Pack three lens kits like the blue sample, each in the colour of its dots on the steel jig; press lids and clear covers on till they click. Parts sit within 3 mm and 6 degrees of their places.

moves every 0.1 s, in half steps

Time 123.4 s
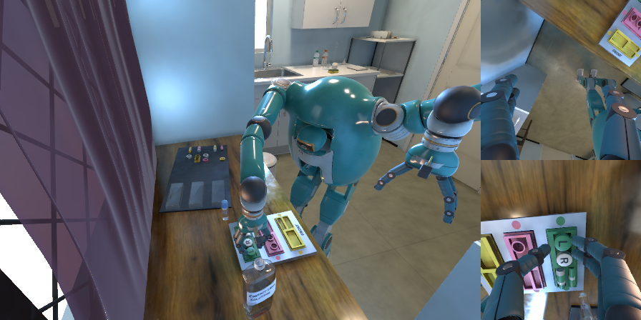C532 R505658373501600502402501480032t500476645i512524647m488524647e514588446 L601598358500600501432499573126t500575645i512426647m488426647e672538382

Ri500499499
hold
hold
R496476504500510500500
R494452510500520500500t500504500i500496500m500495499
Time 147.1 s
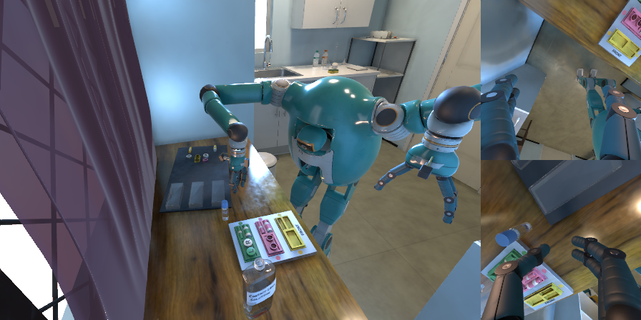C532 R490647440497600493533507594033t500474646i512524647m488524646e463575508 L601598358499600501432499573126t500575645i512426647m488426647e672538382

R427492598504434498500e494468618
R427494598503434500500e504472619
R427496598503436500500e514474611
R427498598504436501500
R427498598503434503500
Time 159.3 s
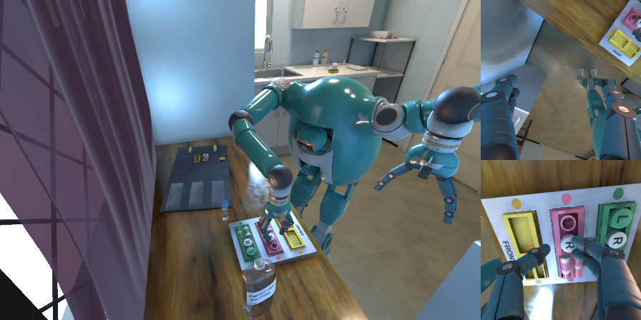C532 R524658386500600501402500480032t500475646i512524647m488525648e497586454 L601598357500600501432499573126t500575645i512426647m488426647e672539382

R471496496i500500499m500500499
R487498497i500499499m500499499
hold
hold
hold
R501510501
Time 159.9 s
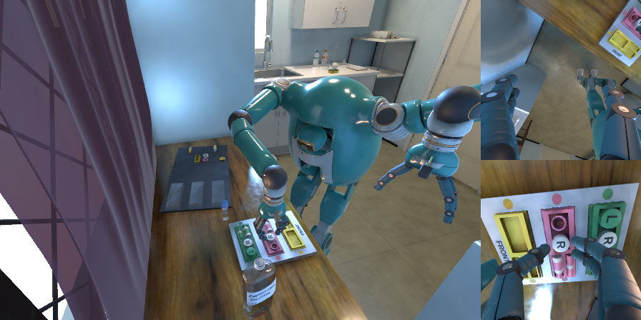C532 R521658386500600501402500480032t500475646i512524646m488524647e497585455 L601598358500600501432499573126t500575645i512426647m488426647e672539382

R501520501
R501518501
R503510500
R506506500
R507502501
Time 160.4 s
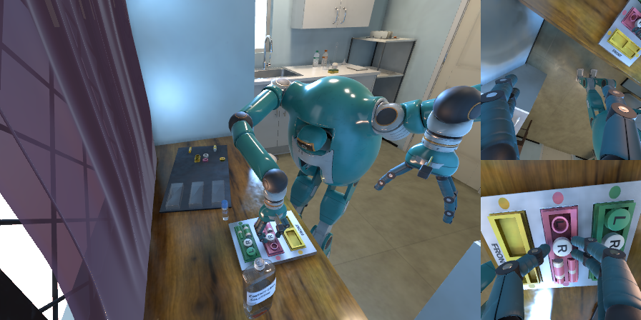C532 R522661386500600501402500480032t500475646i512524646m488524647e497587455 L601598358500600501432499573126t500575645i512426647m488426647e672539382

R501500501
R494500500
R489500498
R491500498
R499500499
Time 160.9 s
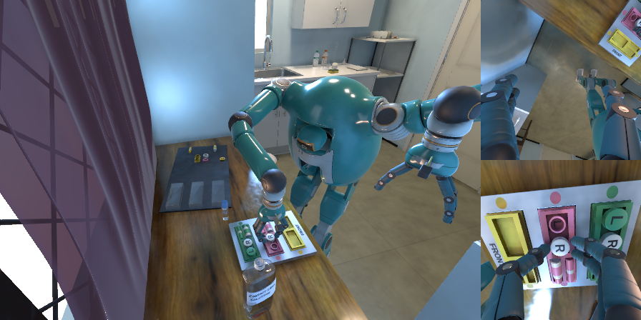C532 R521661386500600501402500480032t500475646i512524646m488524647e497587455 L601598358500600501432499573126t500575645i512426647m488426647e672539382

R504498501
R504490501
R500480500
R499482499
R500492500
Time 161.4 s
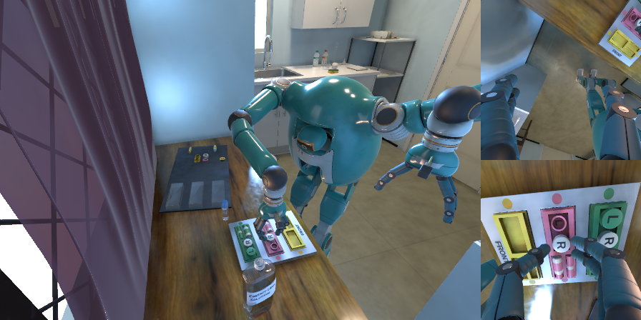C532 R521658386500600501402500480032t500475646i512524646m488524647e497586455 L601598358500600501432499573126t500575645i512426647m488426647e672539382

R500498500
hold
hold
hold
R519500506
R537502509
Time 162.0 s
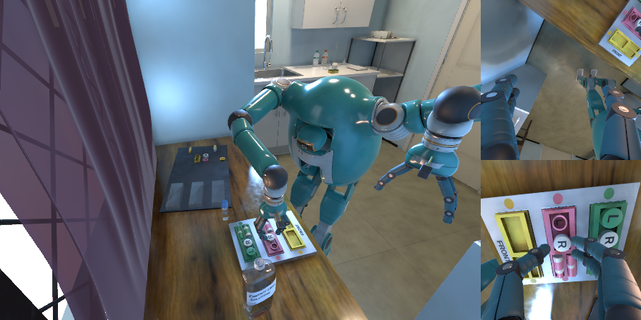C532 R523658387500600501402500480032t500475646i512524646m488524647e497585455 L601598358500600501432499573126t500575645i512426647m488426647e672539382

R529504507
R511508502
R503514500
R500520500
R500524500
